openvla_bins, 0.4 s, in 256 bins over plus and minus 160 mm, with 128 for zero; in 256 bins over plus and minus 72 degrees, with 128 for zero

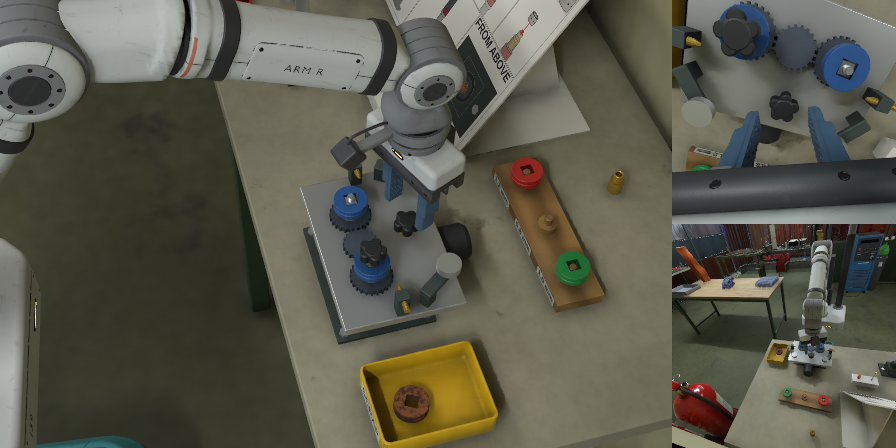R 83 -23 1204, -1 59 81, -62 -64 46, 44. Camera 1072, 0 -59 -81

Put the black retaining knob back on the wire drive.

128 140 145 128 128 128 101
